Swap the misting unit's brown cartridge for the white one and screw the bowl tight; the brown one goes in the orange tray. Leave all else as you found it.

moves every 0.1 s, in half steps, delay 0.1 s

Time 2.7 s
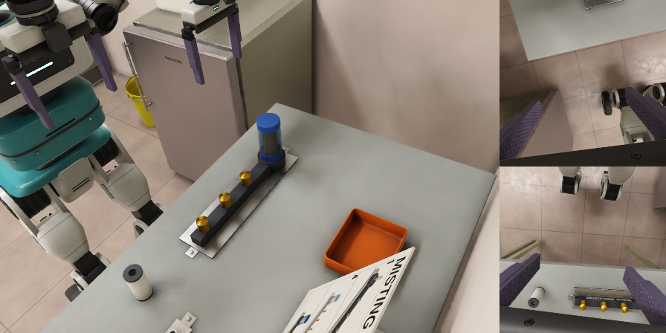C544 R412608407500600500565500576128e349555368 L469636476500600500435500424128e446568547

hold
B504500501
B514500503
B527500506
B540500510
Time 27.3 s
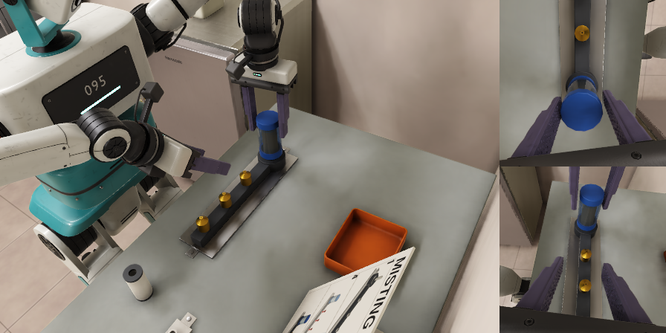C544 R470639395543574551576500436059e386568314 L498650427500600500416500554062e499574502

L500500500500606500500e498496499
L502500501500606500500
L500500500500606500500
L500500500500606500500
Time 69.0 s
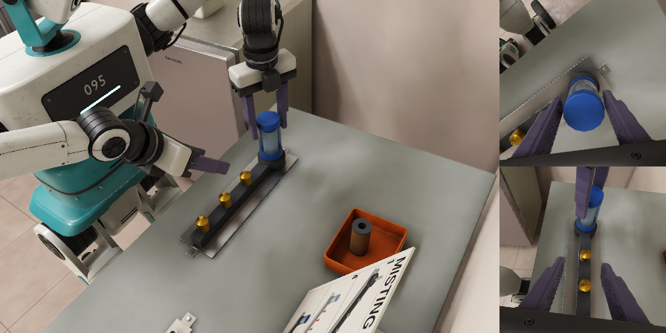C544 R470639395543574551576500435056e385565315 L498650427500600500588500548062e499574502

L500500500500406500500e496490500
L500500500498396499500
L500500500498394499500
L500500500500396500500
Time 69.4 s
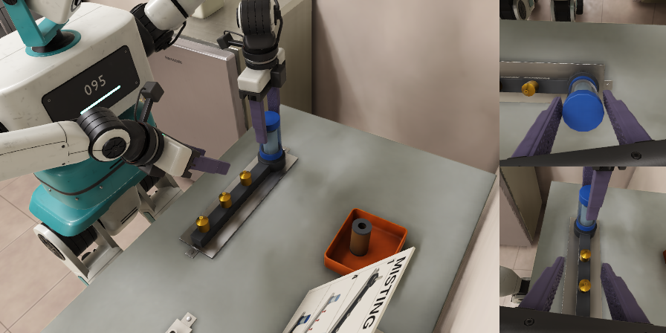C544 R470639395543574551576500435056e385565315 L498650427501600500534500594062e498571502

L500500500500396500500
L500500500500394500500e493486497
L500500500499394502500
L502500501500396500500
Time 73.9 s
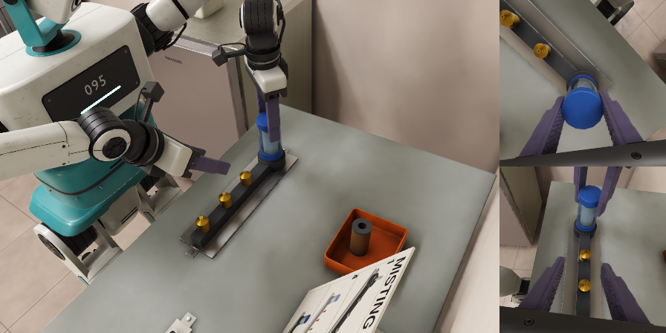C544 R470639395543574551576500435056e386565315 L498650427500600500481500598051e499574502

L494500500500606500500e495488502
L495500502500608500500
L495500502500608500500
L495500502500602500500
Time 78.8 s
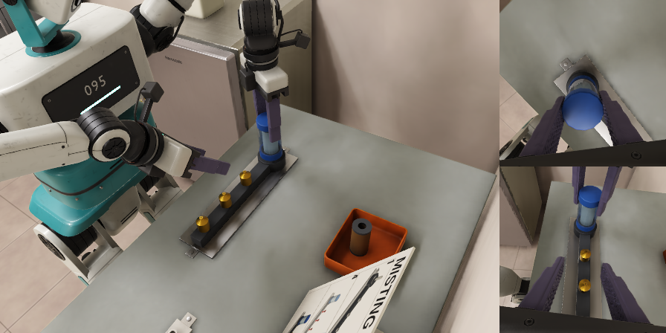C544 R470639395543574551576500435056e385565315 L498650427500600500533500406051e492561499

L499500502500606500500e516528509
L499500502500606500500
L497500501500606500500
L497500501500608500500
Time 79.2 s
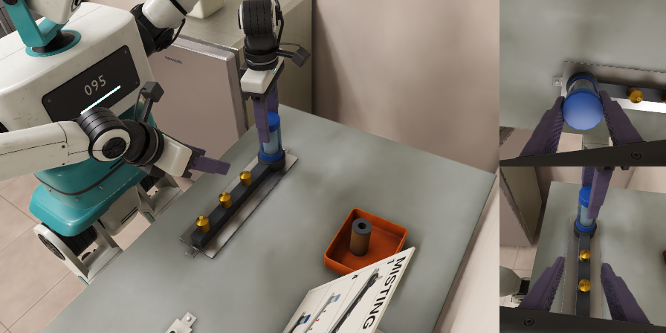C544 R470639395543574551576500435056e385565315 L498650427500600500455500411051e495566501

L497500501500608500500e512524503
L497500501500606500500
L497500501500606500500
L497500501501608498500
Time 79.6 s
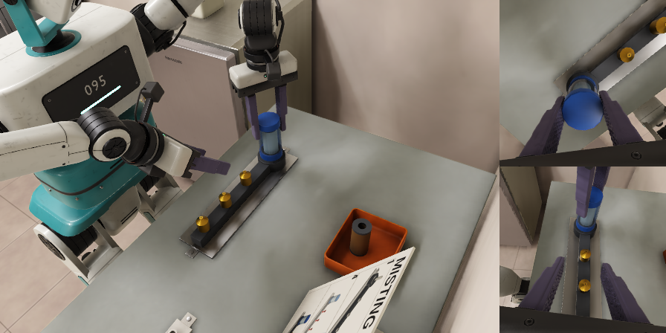C544 R470639395543574551576500435056e385565315 L498650427500600500404500472051e497570502

L498500499501608498500e510520502
L498500499501608498500
L497500501501606498500e500500500
L497500501501606498500
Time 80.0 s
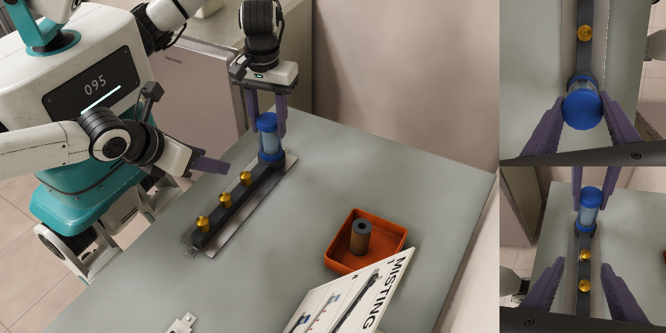C544 R470639395543574551576500435056e385565315 L498650427500600500414500552051e499574502

L497500501501608498500
L497500501500608500500e498494499
L497500501500608500500
L497500501500608500500
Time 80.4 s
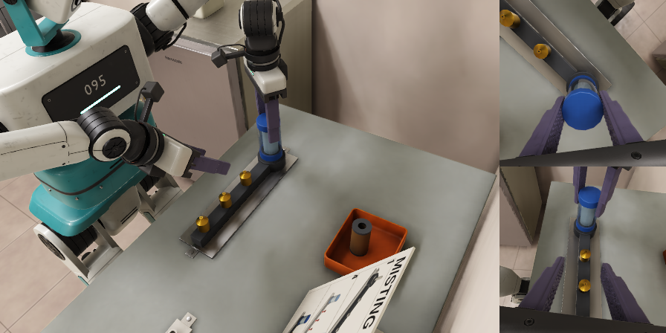C544 R470639395543574551576500435056e386565315 L498650427500600500480500598051e499574502

L497500501500606500500e497496501
L497500501500606500500
L497500501500608500500
L497500501500604500500
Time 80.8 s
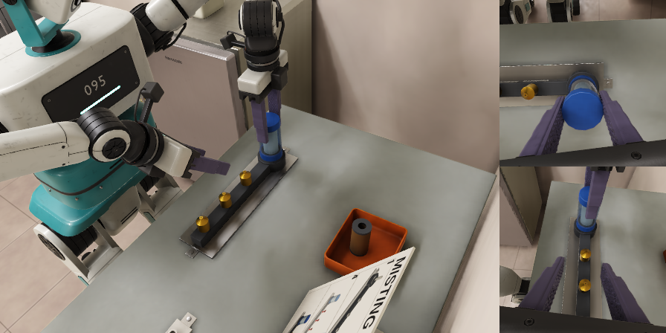C544 R470639395543574551576500435056e386565315 L498651427500600500558500582051e499574502

L497500501500584500500
L497500501500560500512
L497500501500530500500
L497500501500504500500
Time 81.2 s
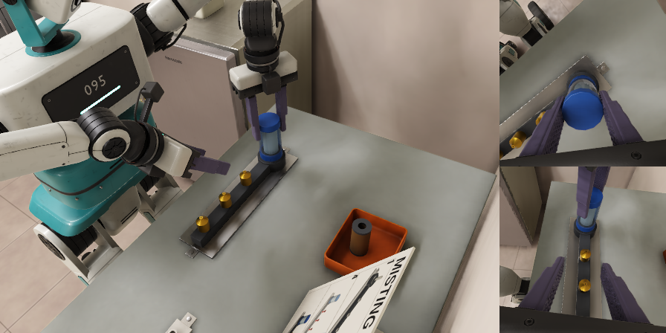C544 R470639395543574551576500435056e385565315 L498651427500600500593500538051e500575502

L497500501500478500500
L499500502498452499500
L500500500498424499500e497496503
L500500500500404500500
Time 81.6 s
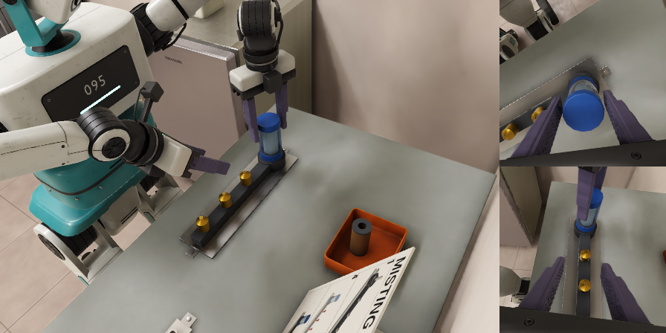C544 R470639395543574551576500435056e385565315 L498651427500600499580500559063e499575502

L500500500500396500500
L501500498500394500500
L500500500500394500500e493486495
L500500500500394500500
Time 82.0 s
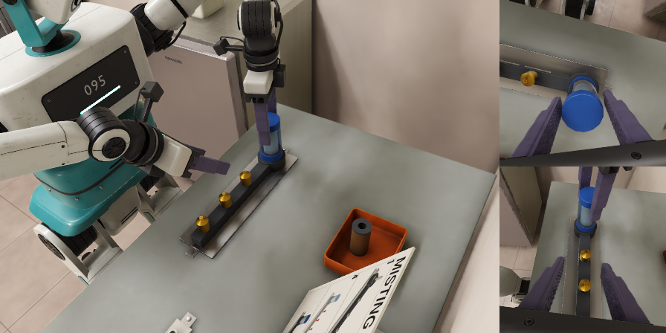C544 R470639395543574551576500435056e385565315 L498651427500600500514500599063e498571502

L500500500500394500500
L501498498500394500500
L500500500500394500500e493484497
L500500500500394500500
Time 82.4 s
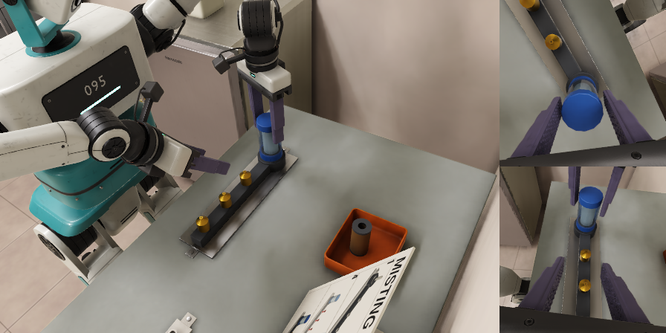C544 R470639395543574551576500435056e385565315 L498651427500600500437500578063e496567501

L500500500500394500500
L500500500500394500500
L500500500498394499500
L500500500500394500500
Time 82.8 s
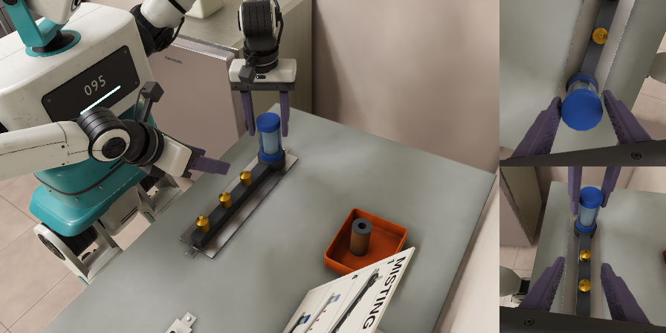C544 R470639395543574551576500435056e385565315 L498651427500600500400500507063e494563499

L500500500500394500500e499496497
L500498500500394500500
L499500502499394502500e503504503
L500500500500394500500e502502501
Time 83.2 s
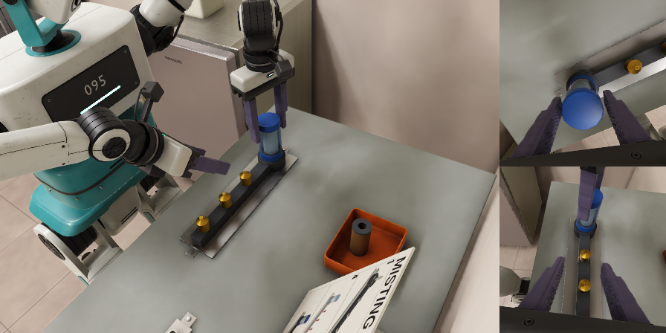C544 R470639395543574551576500435056e385565315 L498651427500600500426500432063e492560499

L500502500500394500500e502504501
L501500498498394499500e498498499
L500500500498394499500e501502503
L500498500500398500500e500500500
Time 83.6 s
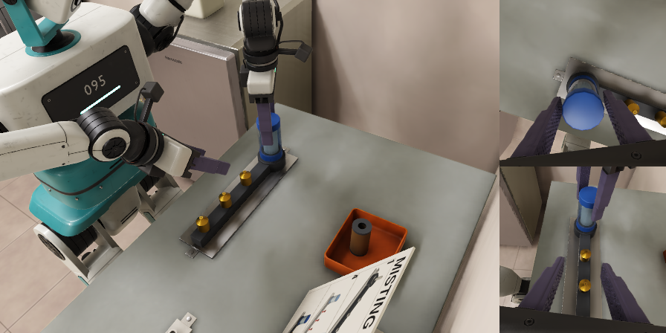C544 R470639395543574551576500435056e386565315 L498651427501600500499500400063e492560499

L500500500500416500500e499498497
L500500500500440500460e504506502
L500500500500466500460
L500500500500484500460
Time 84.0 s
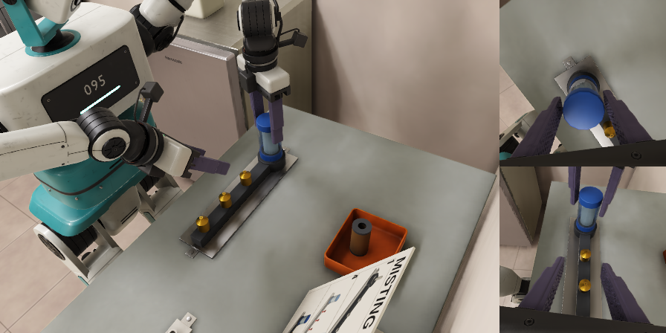C544 R470639395543574551576500435056e386565315 L498651427500600500553500415063e492561499

hold
L500500500500500500460
L499500502500500500490
L499500502500500500490
L499500502500502500490
hold
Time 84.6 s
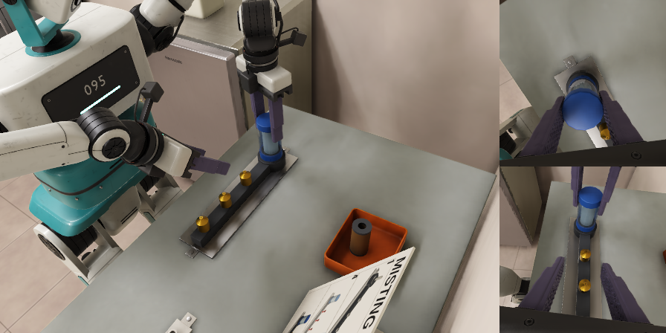C544 R470639395543574551576500435056e385565315 L498651427501600500556500417051e492561499

hold
hold
hold
L499500502500526500500
L499500502500556500500
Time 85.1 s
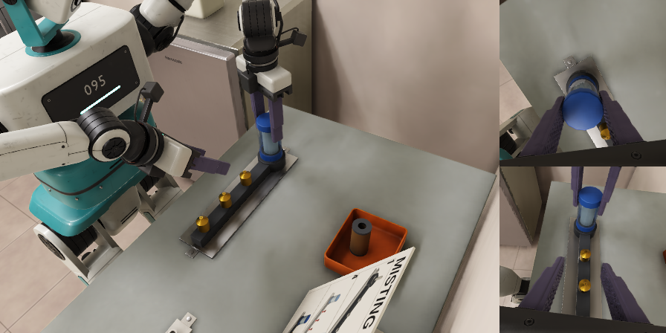C544 R470639395543574551576500435056e386565315 L498651427501600500554500416051e492561499

L499500502500582500500e514524508
L499500502500600500500
L499500502502608501500
L499500502502608501500
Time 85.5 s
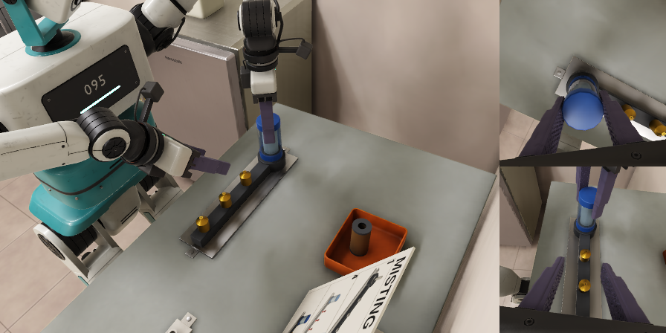C544 R470639395543574551576500435056e386565315 L498651427501600500490500400051e495565500

L499500502502608501500e511524505
L499500502502608501500
L497500501502608501500
L497500501503610499500
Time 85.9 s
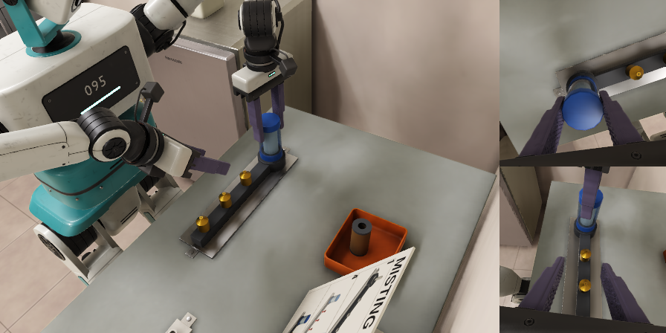C544 R470639395543574551576500435056e385565315 L498651427500600499420500440051e497570502

L497500501501610498500e509518499
L498500499501604498500
L498500499501588498500
L498500499501572498500
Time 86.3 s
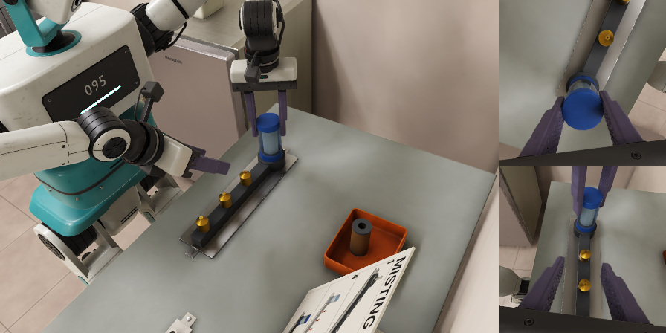C544 R470639395543574551576500435056e385565315 L498651427500600499401500516051e499573502

L497500501501562498500
L497500501501556498500e497492497
L498500499501550498500
L498500499500494500500e502506501
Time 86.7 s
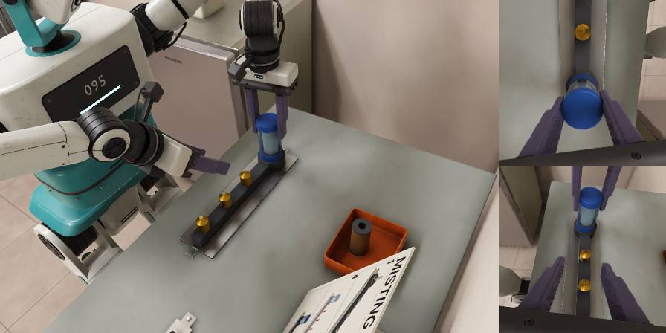C544 R470639395543574551576500435056e385565315 L498651428500600500412500548052e499573502

L498500499
hold
hold
hold
L498500499499504502500
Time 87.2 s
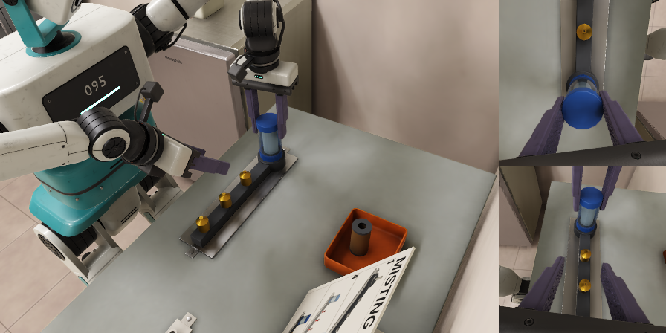C544 R470639395543574551576500435056e385566315 L498651428500600500410500544051e499574502

L498500499499508502500
L498500499499510502500
L498500499499512502500
hold
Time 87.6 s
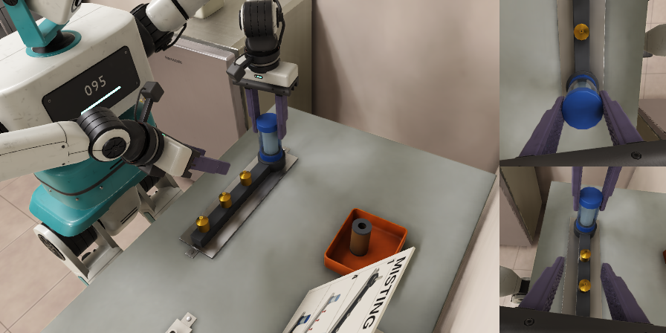C544 R470639395543574551576500435056e385566315 L498651428500600500412500548051e499574502

hold
L498500499499506502500
L498500499499510502500
hold
hold
L498500499499508502521
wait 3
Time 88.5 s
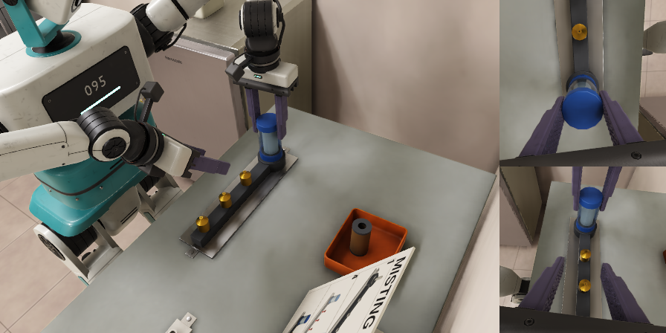C544 R470639395543574551576500435056e385566315 L498651428500600500414500550051e499574502

hold
L500500500500504500500
L500498500
L500492500
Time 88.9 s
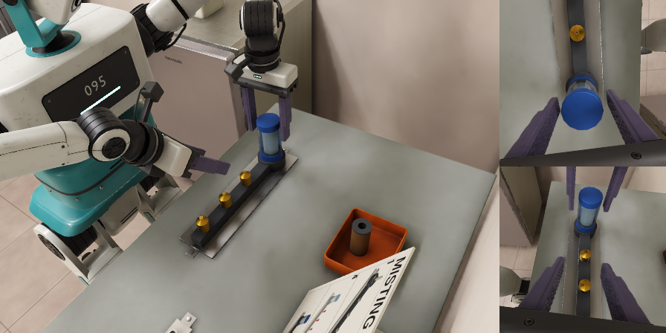C544 R470639395543574551576500435056e385566315 L498651427499600500415500553072e499574502

L500482500
L500464500
L502448501
L505438509
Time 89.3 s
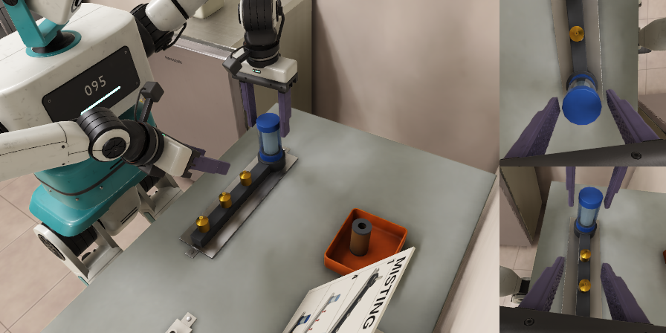C544 R470639395543574551576500435056e385566315 L498646427500600500416500554072e498573502

L512432518e489490517
L522434531e489500528
L528442542
L531452545
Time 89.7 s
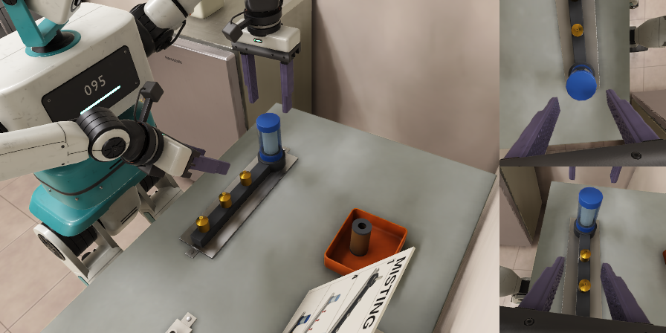C544 R470639395543574551576500435056e385565315 L501632431500600500416500554072e495571506

L530460543
L523474533
L513486521
L507494509
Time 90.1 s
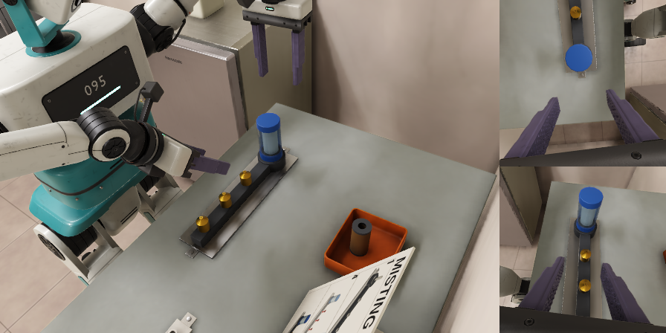C544 R470639395543574551576500435056e385566315 L507623440499600499416500554072e493572513

hold
L500500500
hold
hold
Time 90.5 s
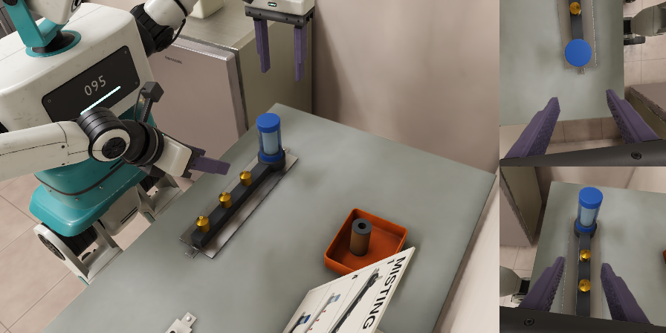C544 R470639395543574551576500435056e385565315 L508622442499600500416500554072e493572513

hold
hold
hold
hold
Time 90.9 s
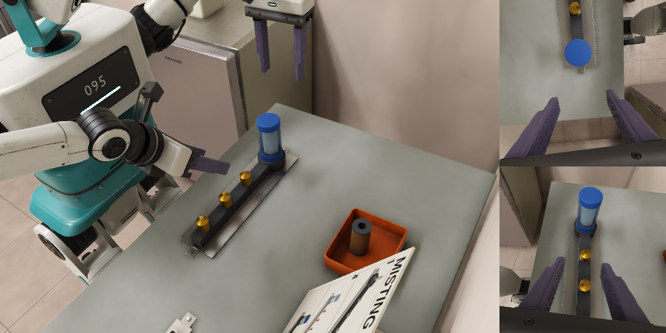C544 R470639395543574551576500435056e385565315 L508622442500600500416500554072e493572513

hold
hold
hold
hold
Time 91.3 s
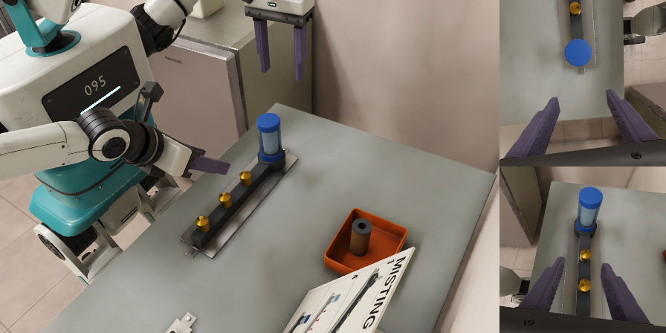C544 R470639395543574551576500435056e385565315 L508622442500600500416500554072e493572513

done
